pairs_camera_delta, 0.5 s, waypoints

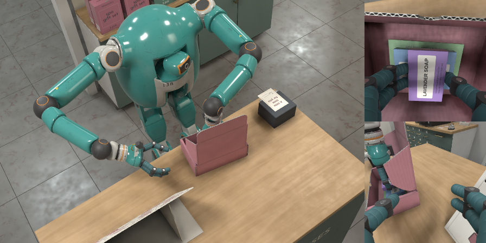R -63 142 1553, 94 18 27, 3 79 -62, 77, tips 0 -48 145, 12 46 147, -12 46 147. L 129 94 1722, 8 63 78, 92 -35 19, 47, tips 0 34 145, 12 -30 147, -12 -30 146. Base. Camera 1459, -8 -63 -77

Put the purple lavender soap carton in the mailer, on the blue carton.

R: position x=+0 y=+0 z=+0 grip=+1 thumb thumb_x=+0 thumb_y=+0 thumb_z=+0 index index_x=+0 index_y=+0 index_z=+0 middle middle_x=+0 middle_y=+0 middle_z=+0 | L: position x=+0 y=+1 z=+1 grip=-15 thumb thumb_x=+0 thumb_y=-3 thumb_z=+0 index index_x=+0 index_y=+2 index_z=+0 middle middle_x=+0 middle_y=+2 middle_z=+0 | base forward=+0 left=+0 turn_left=+0.0
